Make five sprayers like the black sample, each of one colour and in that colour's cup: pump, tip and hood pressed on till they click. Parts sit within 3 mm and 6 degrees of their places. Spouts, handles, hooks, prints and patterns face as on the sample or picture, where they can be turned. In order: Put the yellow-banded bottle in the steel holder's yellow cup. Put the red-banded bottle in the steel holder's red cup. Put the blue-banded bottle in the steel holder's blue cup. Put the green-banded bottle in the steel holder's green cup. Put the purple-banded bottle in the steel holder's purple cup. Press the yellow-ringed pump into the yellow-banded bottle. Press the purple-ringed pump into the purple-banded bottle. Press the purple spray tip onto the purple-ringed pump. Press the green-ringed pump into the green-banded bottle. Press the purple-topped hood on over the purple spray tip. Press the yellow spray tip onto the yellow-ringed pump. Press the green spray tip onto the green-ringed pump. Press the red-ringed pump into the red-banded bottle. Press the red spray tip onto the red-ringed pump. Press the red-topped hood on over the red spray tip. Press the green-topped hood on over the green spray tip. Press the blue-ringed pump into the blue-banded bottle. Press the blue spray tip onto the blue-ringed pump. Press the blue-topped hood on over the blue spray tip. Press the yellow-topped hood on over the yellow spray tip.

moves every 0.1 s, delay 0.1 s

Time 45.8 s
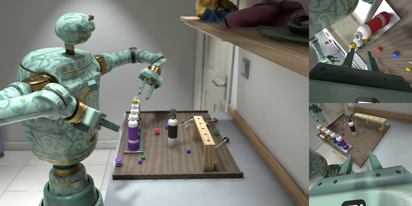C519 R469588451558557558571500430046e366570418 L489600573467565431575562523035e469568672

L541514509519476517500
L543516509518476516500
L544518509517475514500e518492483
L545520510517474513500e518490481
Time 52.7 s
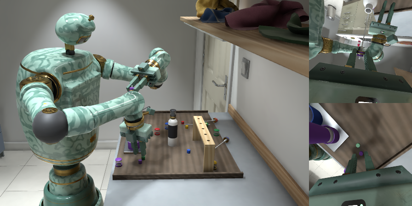C519 R488631485510598518587500451023e433573421 L478574509450542424583499445024e501591612

R501515501 L498513502
R500514502 L499519501
R501511502 L499525501
R501508502 L499530501
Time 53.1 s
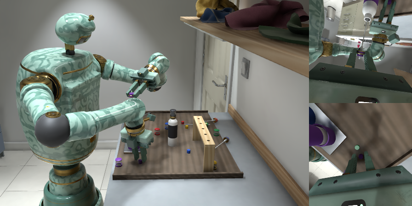C519 R488638486510598518587500451023e434576422 L478581510451543424583498445024e499594613

R500504501 L500532500
L499531500
L499526500
L499519501
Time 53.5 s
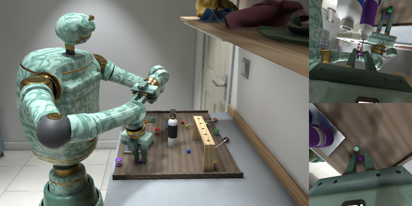C519 R489639486510598518587500451023e435577422 L478594510451543424583498445024e496603615

L500509501
hold
hold
L499500500
hold
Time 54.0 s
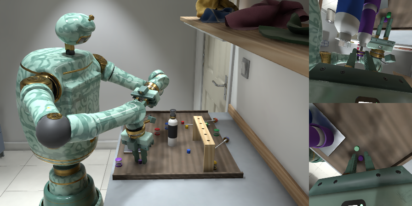C519 R489639486510598518587500451023e434577422 L478598510451543424583498445024e494607616

L499503500
L500505499501500499500
L500506499
L500507500
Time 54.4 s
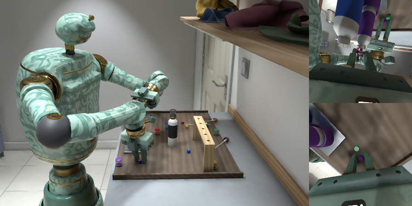C519 R489639486510598518587500451023e434577422 L478600510451544425583498445024e494607616

L499507501
L499505501
L499506500
L499507499
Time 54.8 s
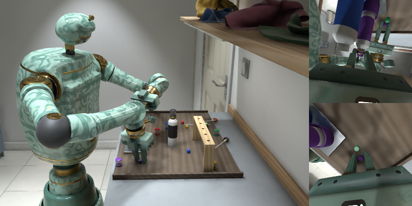C519 R489639486510598518587500451023e435577422 L478603510451544425583498445024e493609617

L499509499
L498510498
hold
hold
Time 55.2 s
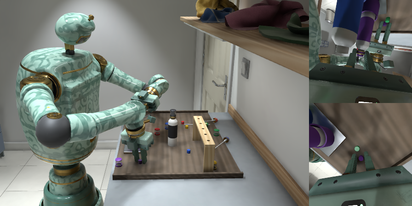C519 R488639486510598518587500451023e435577422 L478603510451542424584498445024e492610617

L499505499
L500501500
L500500500
hold
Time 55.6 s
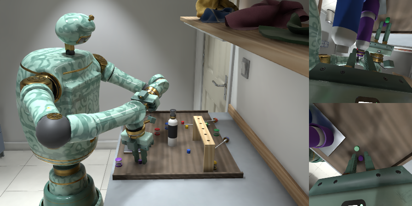C519 R488640486510598518587500451023e435577422 L478603510451543424583498445024e493609617

hold
R500499500500500500477 L499500501501500500511
hold
L500500500
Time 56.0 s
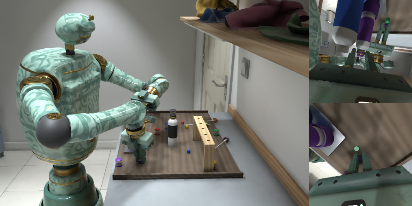C519 R489639486510598518587500451013e434577422 L478603510451544425583499445035e493609617

hold
L501497502
L503493505
R499496500 L507491508500499498500
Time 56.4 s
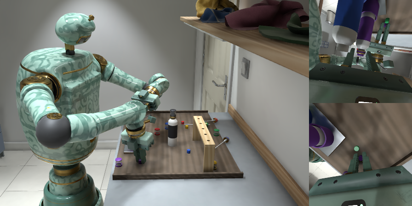C519 R489639486510598518587500451013e435577422 L479602510451544425583499445035e493608617

R498491499 L513490510501496495500
R498478499500498500500 L523491510502490489500
R497461500500494500500 L534493509502483482500
R493449506500490500500 L542489510500478478500
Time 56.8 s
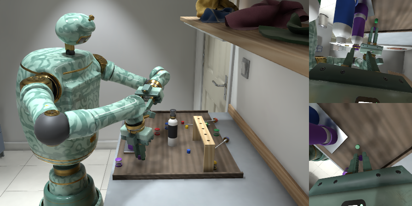C519 R488632486510598519588500453013e434575422 L487598514466551421588489454035e495604621

R486443513500489501500 L545483511498476478500
R482444522499490501500 L544477514496475479500e499491515
R483449529499491501500 L542471516494475480500e498495513
R486459537500491501500 L539466519492476481500e498496512
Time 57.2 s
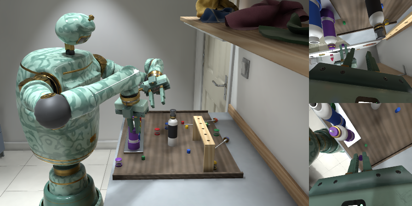C519 R483608493507598519594500467013e435564423 L507590520514551415590458489035e495598629

R492470544500492500500 L536461523491477482500e498498510
R498481541500494500500 L531457525489478483500
R501490530501495500500 L527454527486479484500
R501496517 L521451527485481484500
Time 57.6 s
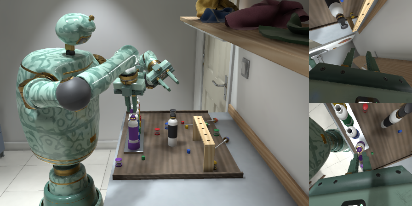C519 R480596510504598520597500477013e447555433 L522572530553529420573437526035e494597634

L516449527484483483500
L512447528483485482500
L507445529483488481500
L501444527483491479500
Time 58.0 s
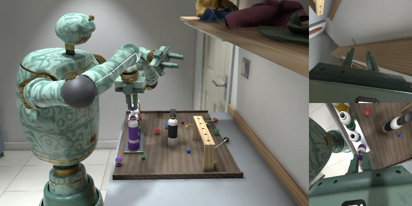C519 R480595512504598521598500479013e450554436 L528549543574493433546432558035e493599636

L495445524484493477500
R499500500 L489446520487496475500
L484448514490500472500
L480455506495503469500
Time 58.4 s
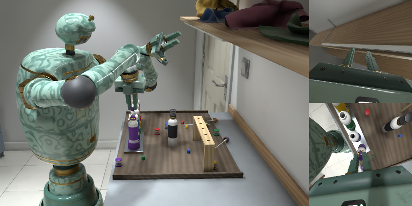C519 R480595513504598521598500479013e450554436 L525525553569454445517436575035e492601635

L477466497501505469500
L477478489507506470500
L479490482511507471500
L481503479514508472500
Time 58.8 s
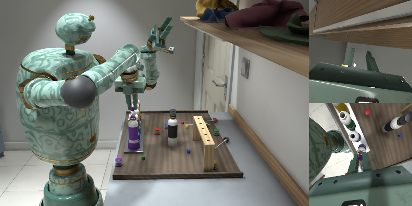C519 R480595513504598521598500479013e450554436 L515512551538431438492431572035e491600638

L484514477517509473500
L487524477520509475500
L491534478521509476500
L497543481522510477500
